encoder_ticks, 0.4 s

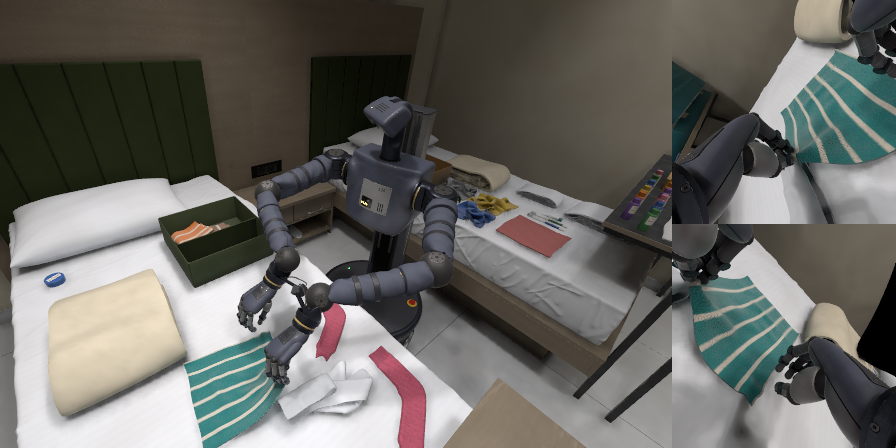R joints 85 13 -97 73 47 -74 79, 674 -38 643, 4 -8 -100, 98 -17 5, 11, tips 12 37 125, 25 64 124, 2 63 126, -13 64 122, -28 67 110. L joints 86 24 -95 66 55 -49 31, 748 138 667, 18 19 -96, -93 36 -10, 0, tips 15 -40 125, 22 -55 127, 5 -53 125, -13 -47 121, -28 -49 109. Torso joints 415. Base. Camera 1055 478 1437, -68 -47 -56, -60 79 7
3014,2191,945,2878,2584,1207,2947,11,12,37,125,25,64,124,2,63,126,-13,64,122,-28,67,110,3023,2322,966,2795,2678,1490,2406,0,15,-40,125,22,-55,127,5,-53,125,-13,-47,121,-28,-49,109,415,0,0,2048

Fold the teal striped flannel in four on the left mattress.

2999,2174,954,2856,2590,1208,2989,36,13,21,125,24,72,124,4,71,126,-13,72,122,-27,73,109,3026,2320,960,2802,2657,1483,2417,0,21,-82,100,18,-27,114,5,-43,120,-12,-47,121,-28,-49,109,414,0,0,2048
